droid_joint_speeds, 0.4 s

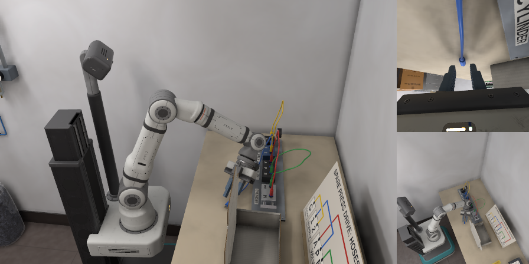R joints -8 17 107 -33 91 -38, 446 -69 32, -41 -60 -69, 83 -57 0, 27. Torso joints 222. Base. Camera 437 -1088 965, -8 84 -54, 100 7 -5

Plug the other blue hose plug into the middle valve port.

[0.03, 0.02, 0.08, -0.02, -0.10, 0.04, 0.75, 0.000, 0.000, 0.000, 0.000]
